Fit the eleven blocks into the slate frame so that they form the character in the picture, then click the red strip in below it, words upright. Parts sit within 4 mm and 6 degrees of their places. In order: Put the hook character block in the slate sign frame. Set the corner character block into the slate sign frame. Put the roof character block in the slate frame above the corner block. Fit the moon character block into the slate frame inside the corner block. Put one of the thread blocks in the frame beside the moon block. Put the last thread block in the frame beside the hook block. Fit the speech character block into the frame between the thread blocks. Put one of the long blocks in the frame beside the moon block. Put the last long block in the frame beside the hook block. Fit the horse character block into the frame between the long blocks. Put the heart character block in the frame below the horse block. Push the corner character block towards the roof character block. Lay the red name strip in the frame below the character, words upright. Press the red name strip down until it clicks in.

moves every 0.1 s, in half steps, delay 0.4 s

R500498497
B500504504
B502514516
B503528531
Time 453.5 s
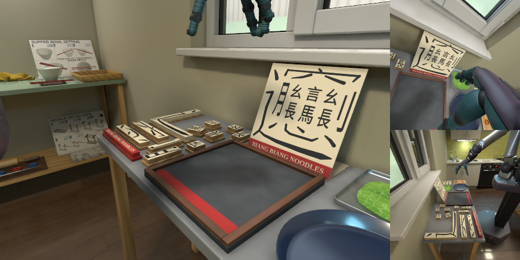C520 R512490363500600500597500525096t515488623i521606624m504606625r487607622l472604602e437395293

B503541545
B503551555
R494500503 B504557562
B504560565
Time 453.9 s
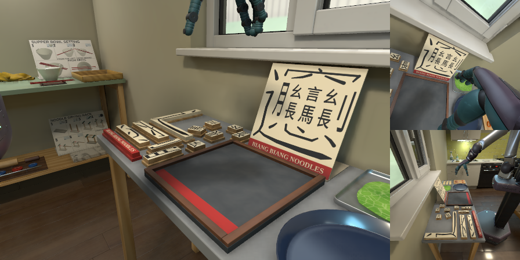C520 R507490373500600500596500529096t515488623i521606624m504606625r487607622l472604602e435395301

B503559564
B503553559
B503545550
B503534538
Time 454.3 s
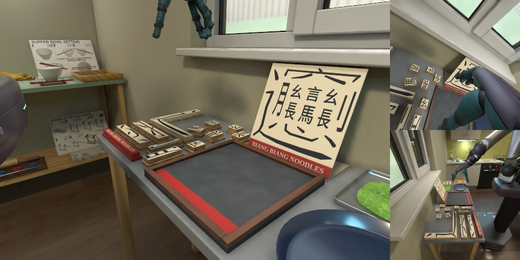C520 R482491413500600500589500547096t515488623i521606624m504606625r487607622l472604602e426395328

B502521524
hold
hold
hold
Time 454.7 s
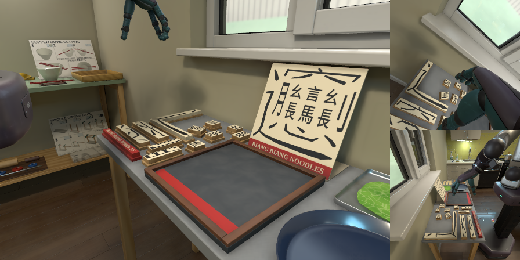C520 R455491442500600499580500560096t515488623i521606624m504606625r487607622l472604602e413395349

hold
hold
hold
hold
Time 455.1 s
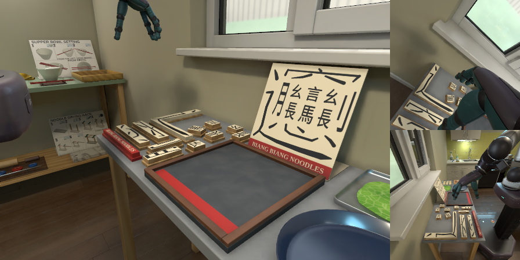C520 R453490444500600500579500561096t515488623i521606624m504606625r487607622l472604602e412395351

hold
hold
Ri501500500r500489501l500498501
Ri502500500m501500500r500458494l502476507
Rm502500500r502436467l506446496
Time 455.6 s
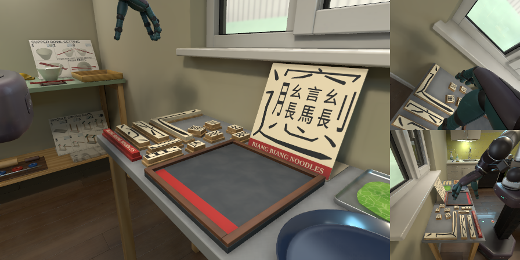C520 R453491445500600500579500561096t515488623i521606624m504606625r487607622l472604602e412395351

Ri502500500m502500500r503448447l507438468
Rr502476456l504462454
Rl502488462
Rl500500484
Rt500501500i500499500m500499500r500501495l501500494
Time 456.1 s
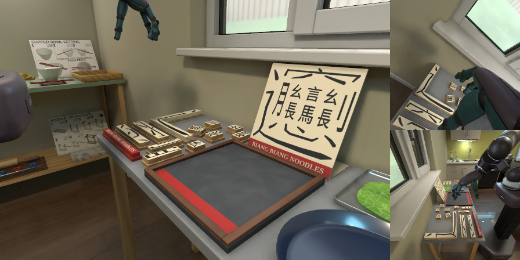C520 R453491445500600500579500561096t515488623i523605624m505606625r488551604l476564606e412395351

R502504495500504500500t500512501i500485501m500488500
R505510491500508500500
R508524483500518500500t500514501i500487500m500488500r500500499
R514538474500528500500t500512500i500489500m500488500
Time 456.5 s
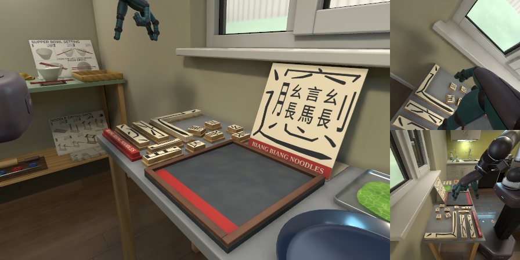C520 R453491445500600500579500561096t515488623i524605624m506606625r490540570l478538561e412395351

R519550465500536500500t500513500i500488500m500488500
R522558461500542500500t500513500i500488500m500488500
R523564459500544500500t500512500i500488500m500488500
R525564458502546499500t500510500i500493500m500488500
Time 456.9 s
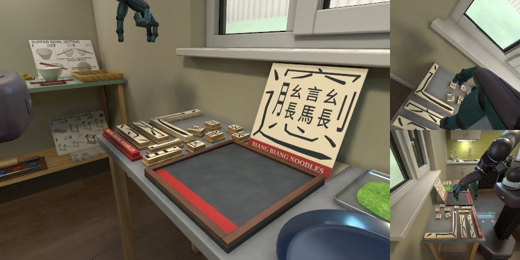C520 R454493443500600500583500556074t515502624i524589625m506593625r490540566l479539559e412395353

R524566456502546499500t500509500i500495500m500493500
R524564456499548498500t500502500i500497500m500495500
R524566456499548498500t500503500i500497500m500497500
R524566456500548500500t500503499i500497499m500497499
